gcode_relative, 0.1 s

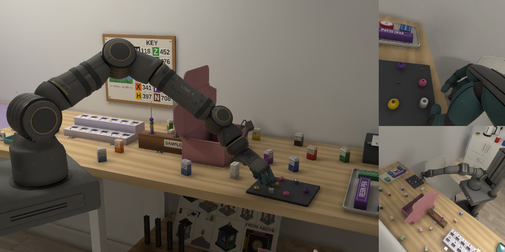R 571 -277 37, 42 -5 -91, -13 -99 0, 14, tips 14 21 91, 14 58 92, 6 37 62. Base. Camera -170 -1005 498, 54 80 -28, 83 -56 -1

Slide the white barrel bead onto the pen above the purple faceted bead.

G91 G1 X0.0 Y0.0 Z0.0 A0.0 B0.0 C0.0 S14.3
